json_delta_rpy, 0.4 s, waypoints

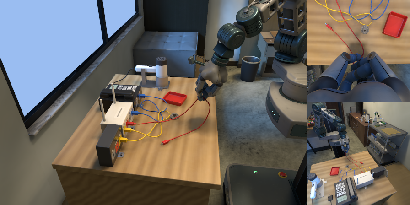R 453 79 136, 30 -1 -95, -70 -68 -21, 0, tips 0 -4 157, -16 0 127, 0 12 158, 23 0 96. Camera 493 912 638, 16 -83 -54, -99 -17 -3

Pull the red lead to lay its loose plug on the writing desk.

{"arm": {"position": {"x": -7.4, "y": -8.1, "z": -61.6}, "rotation": {"roll": -1.4, "pitch": 1.2, "yaw": -0.5}, "thumb": {"thumb_x": 0.0, "thumb_y": 8.2, "thumb_z": -5.1}, "index": {"index_x": -3.5, "index_y": 0.0, "index_z": -3.8}, "middle": {"middle_x": 0.0, "middle_y": -9.9, "middle_z": -4.8}, "ring": {"ring_x": 0.8, "ring_y": 0.0, "ring_z": 1.8}}}
